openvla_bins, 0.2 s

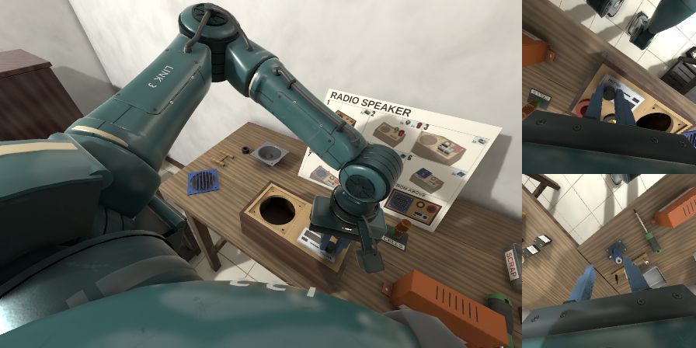R 531 254 110, 0 70 71, -52 -61 60, 49. L 144 146 410, 0 71 71, -97 -18 19, 20. Base. Head 37 45. Camera 1321, 0 -71 -71

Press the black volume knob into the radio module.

128 128 128 128 128 128 113 128 133 133 128 128 128 0 128 128 128 128 128
